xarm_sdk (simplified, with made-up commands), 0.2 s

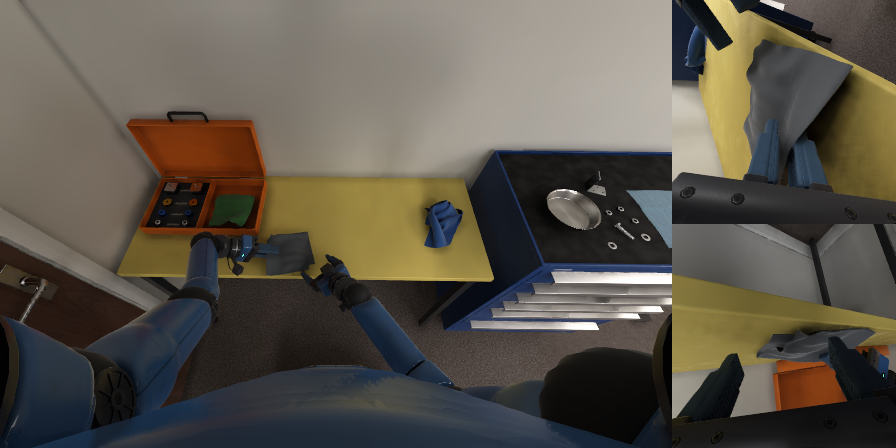R 472 61 39, 62 52 -58, -64 77 0, 90. L 538 215 24, 18 -80 -57, -12 55 -82, 15. Base. Head 0 57. Camera 100 0 887, 54 0 -84, 0 -100 0
right.set_servo_cartesian([471.6, 60.8, 39.3, 180.0, 54.5, -140.2])
right.set_gripper_position(812)
left.set_servo_cartesian([538.0, 215.3, 23.5, -124.5, 0.2, -167.6])
left.set_gripper_position(138)
base.move(0.0, 0.0, 0.0)
head.move(0.0, 57.4)

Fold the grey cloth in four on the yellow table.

right.set_gripper_position(817)
left.set_servo_cartesian([537.7, 218.4, 25.6, -124.0, 0.1, -167.6])
left.set_gripper_position(193)
base.move(0.1, 0.0, 0.0)
